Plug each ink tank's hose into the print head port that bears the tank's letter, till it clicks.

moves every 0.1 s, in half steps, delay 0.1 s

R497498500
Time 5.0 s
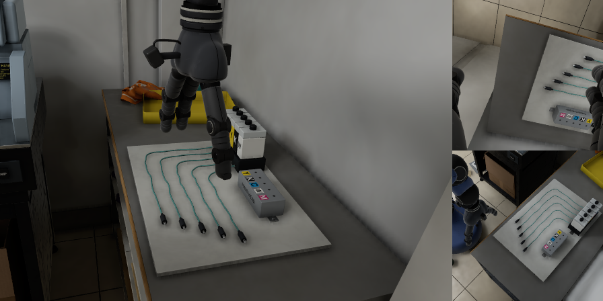C526 R493566398500600501450499586152t500408677i515590678m485590678e496446294

B498505496
R496498501 B494516485
B490531471
B486543460
B483550454
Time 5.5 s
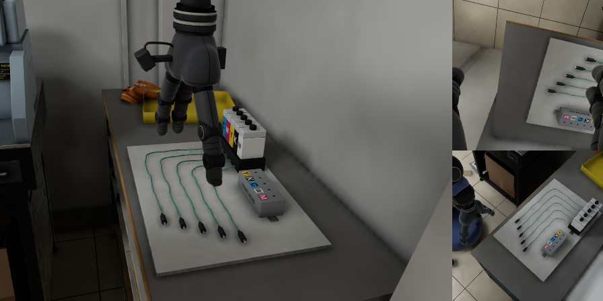C526 R488566393500600501456499590152t500408677i515590678m485590678e482446290

B483551454
B485546458
B488535467
B493520481
hold
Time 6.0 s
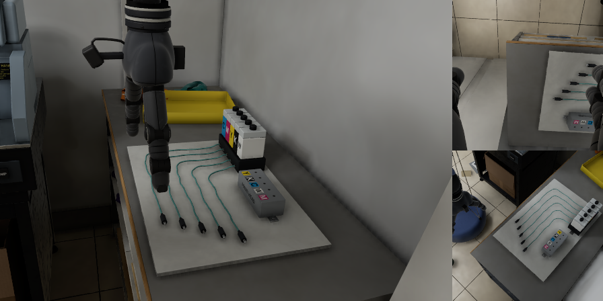C526 R476565388500600501468499595152t500408677i515590678m485590678e458447284

hold
hold
hold
hold
hold
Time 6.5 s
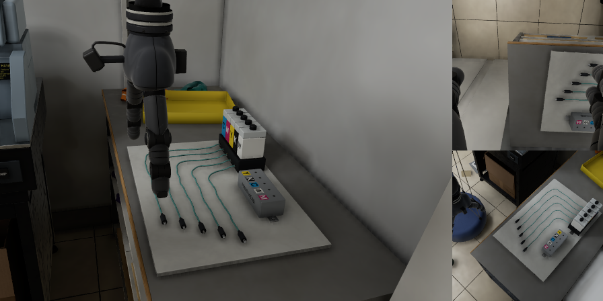C526 R476566387500600501468499595152t500408677i515590678m485590678e458446284

hold
hold
hold
R496496502
hold
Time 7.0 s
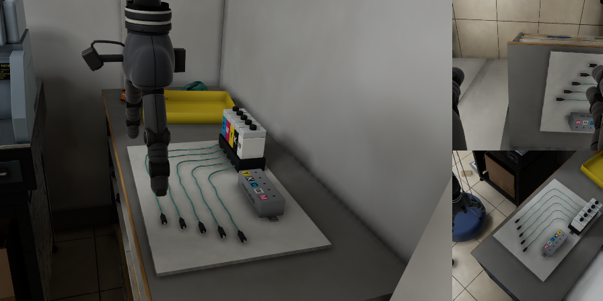C526 R476566387500600501468499595152t500408677i515590678m485590678e458447284

hold
hold
hold
hold
R497498501
hold
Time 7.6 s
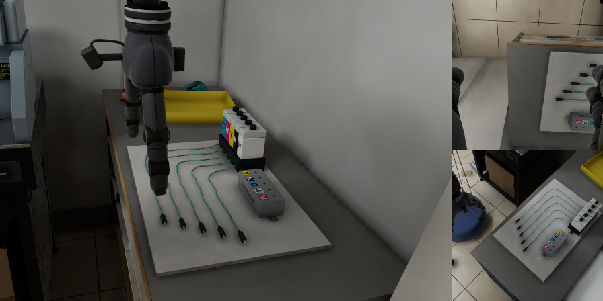C526 R476566387500600501468499595152t500408677i515590678m485590678e458446284

R498498503t500504500i500496500m500496500
R502498516500506500500t500512500i500488500m500488500
R507500533498514499500
R513502552498524499500t500510499i500490499m500490499
R520506567499532497500t500507499i500490499m500490499
R528516584499536497500t500507500i500489500m500489500e524518579
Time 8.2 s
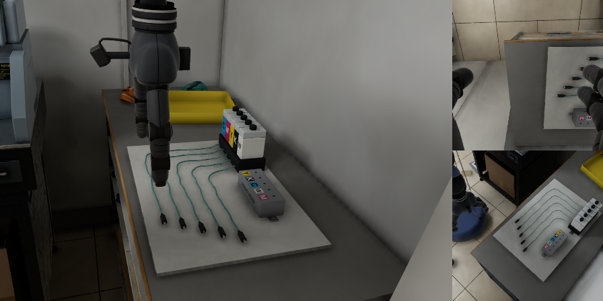C526 R478566393500600500478500598134t500421677i515577678m485577678e460447291

R530528595499538497500t500506500i500488500m500488500e527524596
R531536598499540497500t500507500i500487500m500487500e527534600
R530544595499540497500t500507500i500488500m500488500e526544597
R528552591501540496500t500508500i500488500m500488500e524552593
R527560586501538496500t500508500i500488500m500488500e522556589
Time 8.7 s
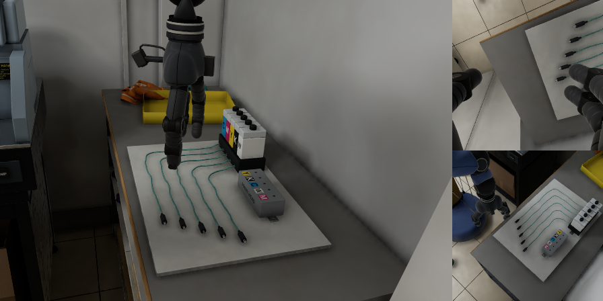C526 R487575417501600498514502599104t500432677i515558678m485558678e467454317

R524568579501538496500t500509500i500488495m500488495e520564585
R523576573501540496500t500510500i500488489m500488489e517570582
R520584567501540496500t500510500i500487483m500487483e516576573
R519590558501540496500t500509500i500489487m500489487e514582565
R515596549501538496500t500512492i500489493m500489493e511584558
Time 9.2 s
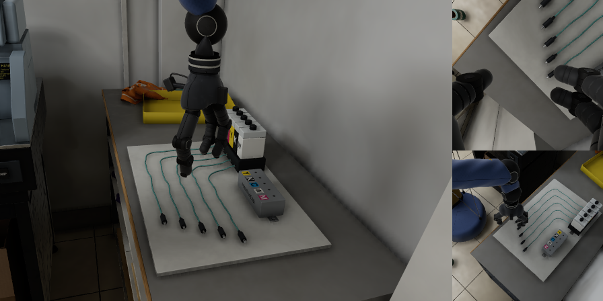C526 R494594437501600497549502587070t500446677i515538667m485538667e471470340

R512598539501538496500t500512487i500490498m500490498e509584552
R508598532501538496500t500512484i500495500m500495500e507584543
R505596521501540496500t500511489i500495500m500495500e507584533
R502582511501540496500t500509494i500496500m500496500
R499566504501538496500t500507499
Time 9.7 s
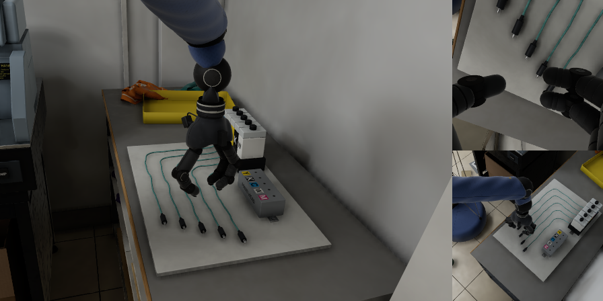C526 R498620447501600495577502564038t500465660i515526660m485526660e473491354

R498546503499532497500t500505500
R497530501499524497500t500506500
R497512501501512498500t500503499
Rt500505498i500497499m500497499
Rt500501500i500499500m500499500
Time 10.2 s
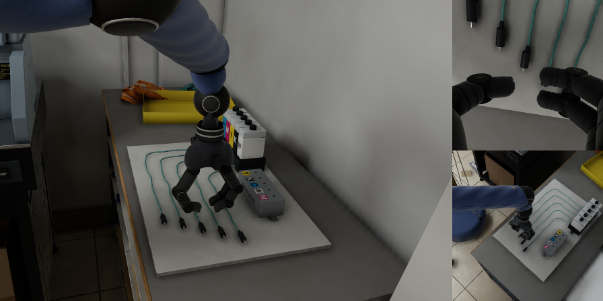C526 R499632448501600495590501543025t500475658i515522660m485522660e474502356

Rt500503499i500497499m500497499
Rt500500501i500501500m500501500
hold
Ri500502501m500502501
hold
R496496502
R496494502
hold
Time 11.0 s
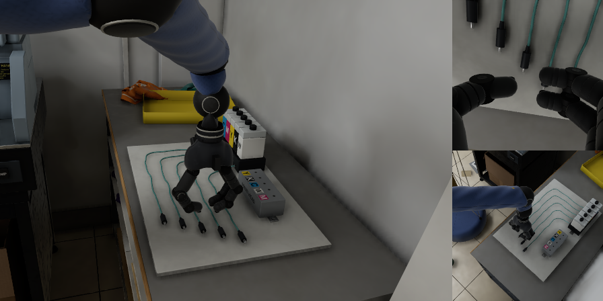C526 R498632448502600495590501543023t500477658i515522660m485522660e474502355

hold
R496498502
hold
R494504506
R487516513
R483534518
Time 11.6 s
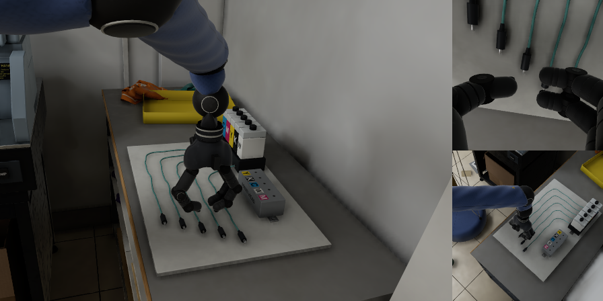C526 R498633449502600495590501543023t500477658i515522660m485522660e474502356

R485552519498500499500e492540533
R489558512e492540530
R494546506e497532519
R497524501
R497510498
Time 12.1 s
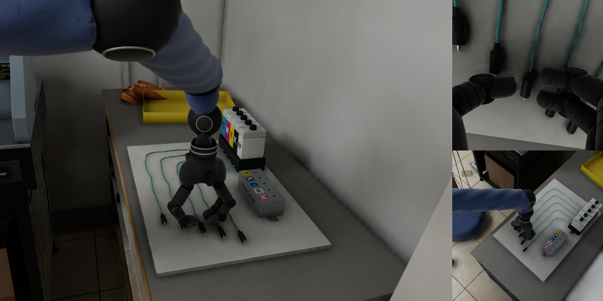C526 R496645452502600494590501543023t500477658i515522660m485522660e473510362

hold
hold
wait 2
R499502502
R497506501
R497508501
